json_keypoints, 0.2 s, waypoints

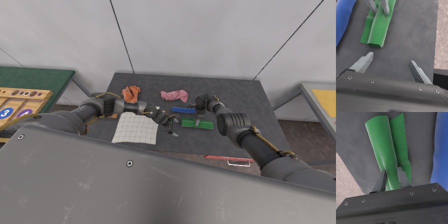R 519 -128 829, -34 -4 -94, 93 11 -34, 31. L 431 17 844, 8 -56 -82, -99 -15 0, 100. Base. Head 12 60. Camera 115 14 1622, 49 10 -87, 21 -98 0
{"right": {"points": [560.2, -122.3, 941.5, 495.8, -130.4, 837.5, 543.1, -124.7, 820.1]}, "left": {"points": [421.6, 84.5, 942.1, 372.2, 8.0, 843.7, 490.4, 25.4, 843.4]}, "base": [0.0, 0.0, 0.000], "head": [0.210, 1.048]}

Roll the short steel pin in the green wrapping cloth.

{"right": {"points": [560.7, -123.7, 939.9, 489.7, -132.6, 838.3, 550.0, -125.3, 816.0]}, "left": {"points": [421.8, 84.5, 942.0, 372.3, 8.0, 843.7, 490.6, 25.4, 843.3]}}
